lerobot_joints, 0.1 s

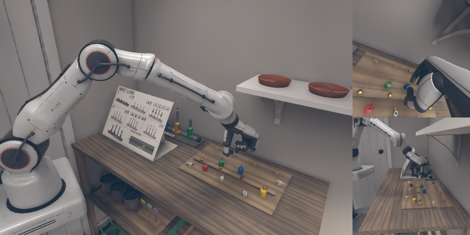R joints 22 38 80 14 33 -42, 777 -219 107, -2 0 -100, 100 -7 -2, 6, tips 24 45 155, 25 85 157, 9 61 105, -14 57 94, -30 55 85. Torso joints 488. Base. Camera 110 -727 639, 52 74 -41, 82 -57 2
{"j1.pos": 21.6, "j2.pos": 38.2, "j3.pos": 80.1, "j4.pos": 13.5, "j5.pos": 33.1, "j6.pos": -42.1, "grip.pos": 5, "thumb_x.pos": 24.3, "thumb_y.pos": 45.4, "thumb_z.pos": 154.5, "index_x.pos": 25.5, "index_y.pos": 84.6, "index_z.pos": 156.5, "middle_x.pos": 8.6, "middle_y.pos": 61.3, "middle_z.pos": 105.0, "ring_x.pos": -14.5, "ring_y.pos": 56.7, "ring_z.pos": 93.7, "little_x.pos": -30.5, "little_y.pos": 55.4, "little_z.pos": 84.5, "t1.pos": 487.7, "forward.pos": 0.0, "left.pos": 0.0, "turn_left.pos": 0.0}

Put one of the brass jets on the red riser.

{"j1.pos": 23.5, "j2.pos": 39.8, "j3.pos": 78.2, "j4.pos": 16.6, "j5.pos": 34.3, "j6.pos": -48.2, "grip.pos": 4, "thumb_x.pos": 24.3, "thumb_y.pos": 48.4, "thumb_z.pos": 154.5, "index_x.pos": 25.2, "index_y.pos": 84.8, "index_z.pos": 157.0, "middle_x.pos": 8.6, "middle_y.pos": 62.4, "middle_z.pos": 105.3, "ring_x.pos": -14.5, "ring_y.pos": 57.5, "ring_z.pos": 94.0, "little_x.pos": -30.1, "little_y.pos": 55.5, "little_z.pos": 84.6, "t1.pos": 487.7, "forward.pos": -0.1, "left.pos": -0.1, "turn_left.pos": 0.0}
